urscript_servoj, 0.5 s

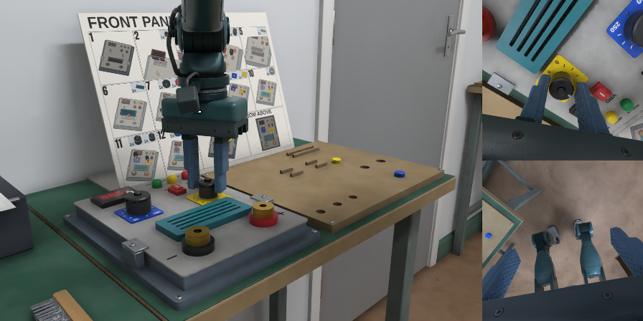R joints 113 26 -91 99 -68 95 -105, 412 -62 270, 0 0 -100, 0 -100 0, 110. L joints 39 107 -65 107 96 -62 -28, 279 542 45, 0 0 -100, 50 86 0, 32. Torso joints 367. Base. Camera -338 581 269, 94 -14 -30, -15 -99 -1
servoj([1.9768, 0.4474, -1.5900, 1.7349, -1.1834, 1.6637, -1.8392]) # right
rq_move(0) # right
servoj([0.6720, 1.8610, -1.1370, 1.8695, 1.6704, -1.0867, -0.4896]) # left
rq_move(182) # left
set_torso([0.367])
set_base([0.000, 0.000, 0.0000])

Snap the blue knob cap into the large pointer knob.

servoj([1.9758, 0.4476, -1.5905, 1.7357, -1.1841, 1.6629, -1.8389]) # right
servoj([0.6741, 1.8642, -1.1354, 1.8708, 1.6764, -1.0902, -0.4959]) # left
rq_move(170) # left
set_base([0.000, 0.000, 0.0001])
